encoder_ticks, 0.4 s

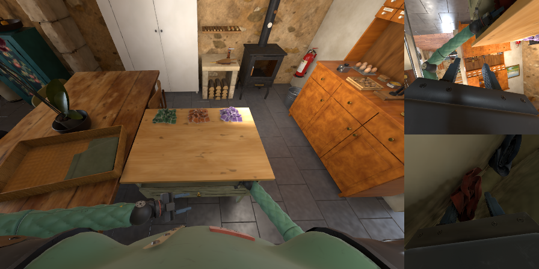R joints -5 24 -24 77 133 -26 97, 633 -201 597, 72 65 -26, -42 69 59, 58. L joints 16 64 -84 135 -30 -10 -147, 312 71 892, 30 -88 -38, 92 16 36, 51. Torso joints 853. Base. Head 0 50. Camera 134 1 1608, 64 0 -77, 0 -100 0
1995,2324,1777,2923,3566,1752,3157,58,2236,2776,1097,3588,1702,1929,377,51,853,0,0,2048,2047,2616

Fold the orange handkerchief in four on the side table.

1983,2307,1810,2923,3524,1727,3038,58,2236,2776,1097,3589,1703,1928,377,51,853,0,0,2048,2047,2616
